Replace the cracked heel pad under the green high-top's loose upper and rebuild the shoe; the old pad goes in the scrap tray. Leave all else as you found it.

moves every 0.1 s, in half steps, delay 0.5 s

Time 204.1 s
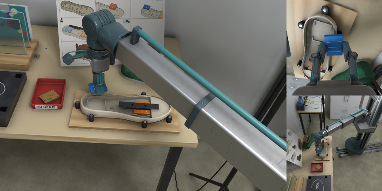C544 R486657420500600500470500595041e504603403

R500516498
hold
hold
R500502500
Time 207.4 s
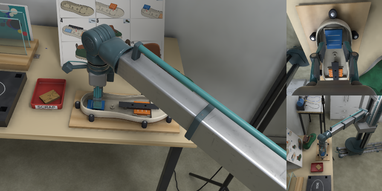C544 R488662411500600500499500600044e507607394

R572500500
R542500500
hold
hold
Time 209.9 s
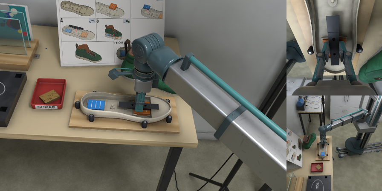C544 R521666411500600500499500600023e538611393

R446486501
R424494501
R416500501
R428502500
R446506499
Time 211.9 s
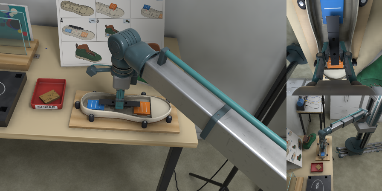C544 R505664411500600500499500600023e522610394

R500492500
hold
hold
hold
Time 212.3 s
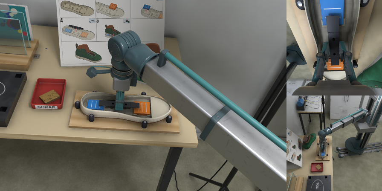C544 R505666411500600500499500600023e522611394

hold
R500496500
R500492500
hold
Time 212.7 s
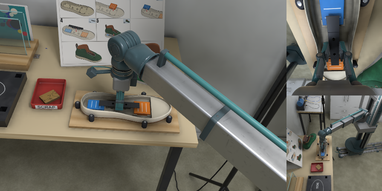C544 R505666411500600500499500600023e522611394

hold
hold
hold
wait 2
R502502500
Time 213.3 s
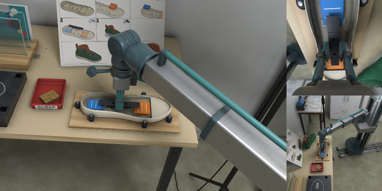C544 R505665411500600500499500600023e522610394

R502508500
R502512500
R500514500
R500514500
R500500500
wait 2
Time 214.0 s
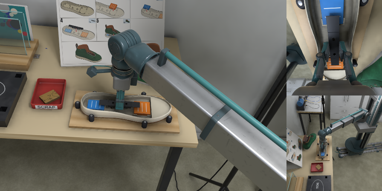C544 R505665411500600500499500600023e522610394

hold
hold
hold
R500494500
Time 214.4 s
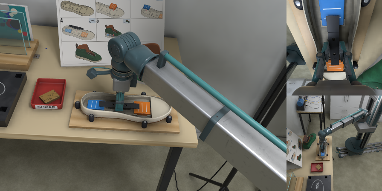C544 R505666411500600500499500600023e522612394

R500492500
R500492500
hold
hold
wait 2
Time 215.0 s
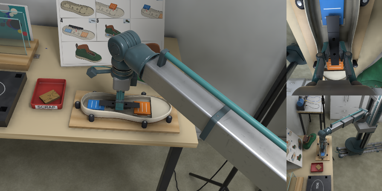C544 R505665411500600500499500600023e522611394

R502500500
R504502500
R504506500
R502510500
R500514500
R500514500
hold
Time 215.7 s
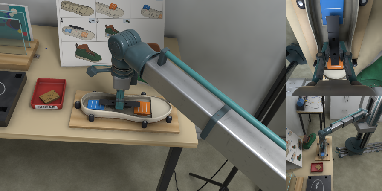C544 R505664411500600500499500600023e522610394

R500500500
hold
hold
hold
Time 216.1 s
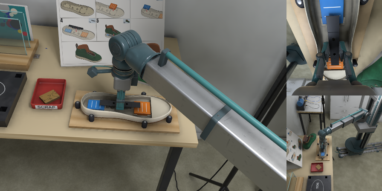C544 R505665411500600500499500600023e523611394

hold
hold
R500496500
R500494500
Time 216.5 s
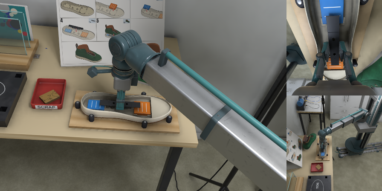C544 R505665411500600500499500600023e523611394

hold
hold
R500498500
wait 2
R498500500
R494500499
R494502499
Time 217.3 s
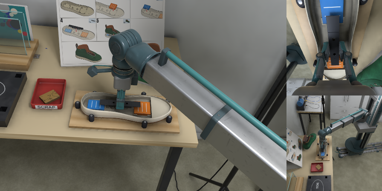C544 R505664411500600500499500600023e523610394

R494506499
R498510500
R498512500
R500512500
R500512500
R500510500
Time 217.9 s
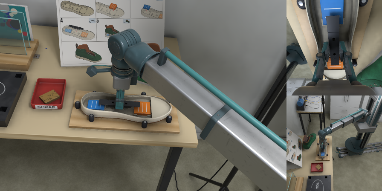C544 R505664411500600500499500600023e522610394

hold
R500504500500500500511
hold
hold
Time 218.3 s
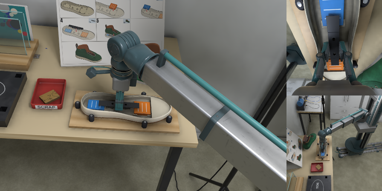C544 R504666411500600500499500600023e522611394

hold
hold
hold
hold
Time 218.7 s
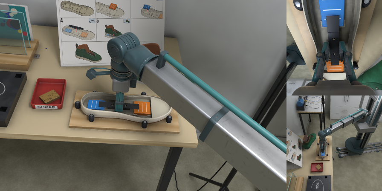C544 R504667411500600500499500600023e522612394

hold
R500480500
R502458502
R509428513500502500500
R518406528500506500540
R528392545500510500540
R537386559500514500540
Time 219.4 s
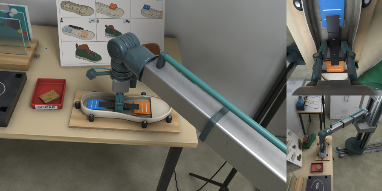C544 R504667411500600500499500600034e522612394

R546388572500516500540
R553394581500518500540
R560414594500518500540
R567434604500520500531
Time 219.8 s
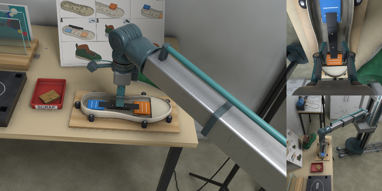C544 R505659413500600500499500600034e523605395

R572462615500520500500
R576480619500518500500
R576492617500516500500
R571496611500516500500
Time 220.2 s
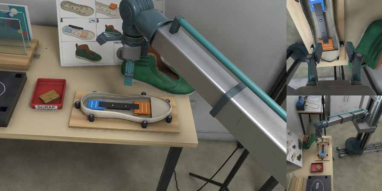C544 R512641423500600500507500600065e528589405

R556498589502512500500
R542500566502510498500
R527500540
hold
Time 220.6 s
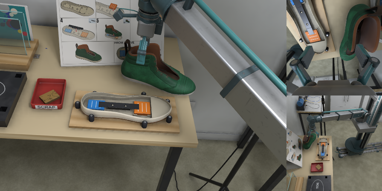C544 R522633440500600500518500598096e537582421

hold
hold
hold
R500522500
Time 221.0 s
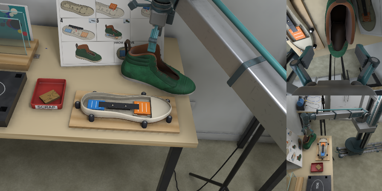C544 R532632455500600500525500597096e545581435

R500544500
R500568500
R500582500
R500580500
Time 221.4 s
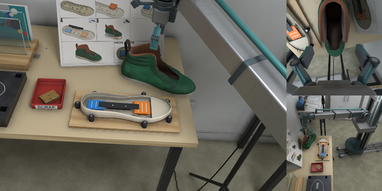C544 R533632458500600500526500597096e546581437

R500568500
R500546500
hold
hold
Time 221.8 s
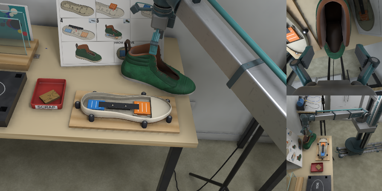C544 R533639458500600500526500597096e546586437

R500504500500500502460
R500502500500500502460
R500500500500500500460
R500500500
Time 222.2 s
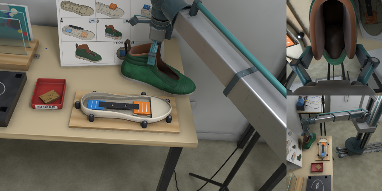C544 R533649458500600500526500597096e546596437

R500500500500500500460
R500500500500500500460
R500502500500500500490
R500504500498500500490
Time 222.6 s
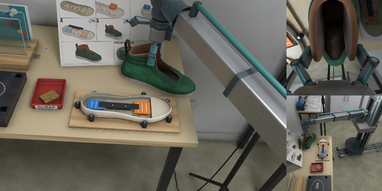C544 R533650458500600500526500597092e546597437

R500506500498500500490
R500508500498500500490
R500508500500500500490
R500508500498500500490
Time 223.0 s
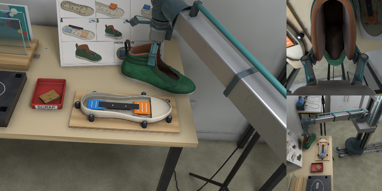C544 R533649458500600501526500597072e546596437

hold
hold
hold
hold
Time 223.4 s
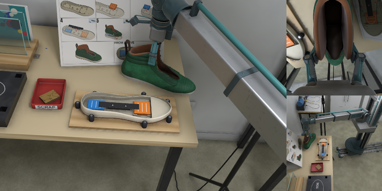C544 R533649458500600500526500597064e546596437

hold
R500492502
R500472500
R498438500500496500500
R495408492500492500500
R477408464502486500500
R458434434500484500500
R438460406500482500500
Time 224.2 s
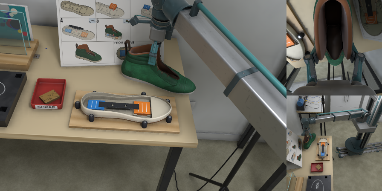C544 R533649458499600500526500597063e546596437

R427480389500482500500
R424490383500482500500
R422496381500482500500
R420496379500482500500
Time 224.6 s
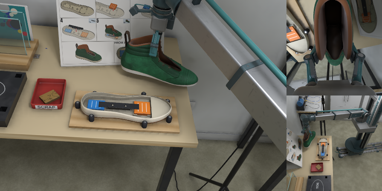C544 R532638457499600500523500597063e545586436

R420498380500482500500
R424498383500484500500
R431498394500484500500
R447506419
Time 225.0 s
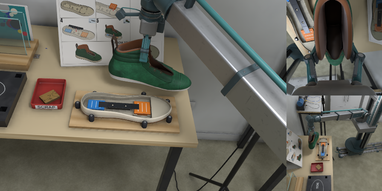C544 R521634439500600500512500599063e537582421

R465512447500492500500
R482512472
hold
hold
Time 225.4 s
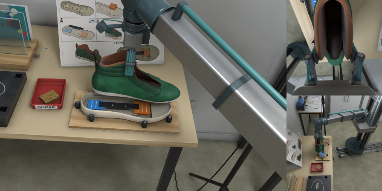C544 R509633420500600501503499600063e527582404

hold
hold
R500500500
R500502500
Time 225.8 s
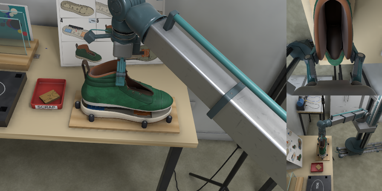C544 R503635412500600501498499600063e521584394

R500506500
R500508500
R500510500
R500512500
R500512500
R500512500
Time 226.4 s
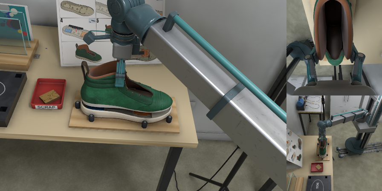C544 R503636411500600501498499600063e521584394

R500512500
R500512500
R500512498
hold
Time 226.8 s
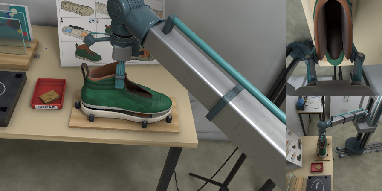C544 R503637411500600501498499600063e521586394

R502506498500500502533
R502502500
hold
R500500500
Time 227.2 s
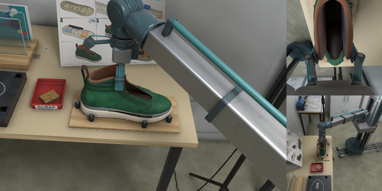C544 R503640411500600501498499600063e521588394

hold
hold
hold
hold
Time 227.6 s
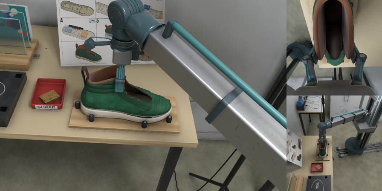C544 R503640411499600501498499600072e521589394

R500484500
R500466500
R500438500
R500416500
R502394500
R507386495
